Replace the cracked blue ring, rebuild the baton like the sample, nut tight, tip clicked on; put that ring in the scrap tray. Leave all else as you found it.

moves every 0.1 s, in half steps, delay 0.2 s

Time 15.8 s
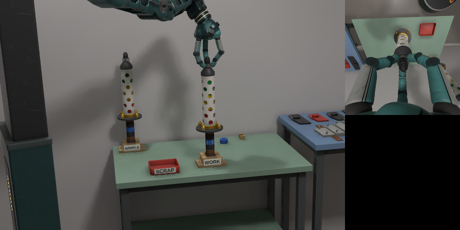C515 R527583730500600500404500529021t500482651i518510651m484509650e479530677

R500494498500408500500
R500494498500402500500
R500494498502404500500
R500494498502420500500
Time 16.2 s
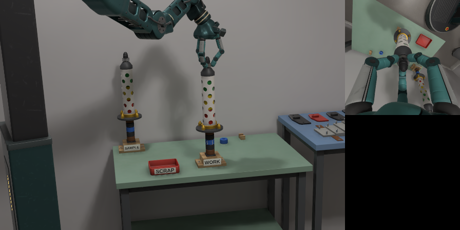C515 R527583730500600499403499477021t500482651i518510651m484509650e479544670

R502494498502442500500
R500494500500468500500
hold
Ri462477467m536481470
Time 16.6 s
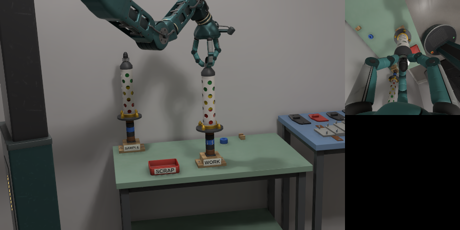C515 R528583730500600500428500431021t500482651i518510651m484509650e481548666

Rm536481470
Rt500524486i469482477m529485479
Rt500509496i488493494m511494494
Rt500499500i500500501m500500501
Rt500499500i501500500m499500500
Rt500499499i501501499m499500499
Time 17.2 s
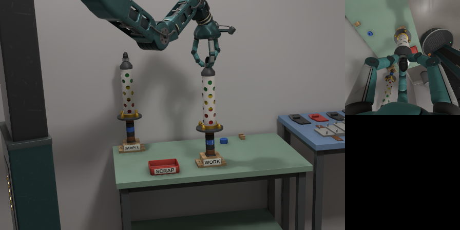C515 R527583730500600500428500430023t500481651i519511651m483510651e481548666

Rt500499499i501500499m499501499
R500500498t500494500i504502500m495503500
Rt500490501i507504500m492505501
hold
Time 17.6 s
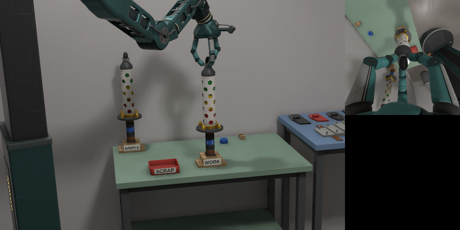C515 R527582730500600500428500430030t500478651i522512652m481511651e481548666

Rt500495501i503502501
Rt500500501i499499501m500500501
R500502500500506500500t500505499i494496499m506496499
R500500500500516500500t500502500i499499500m501500500
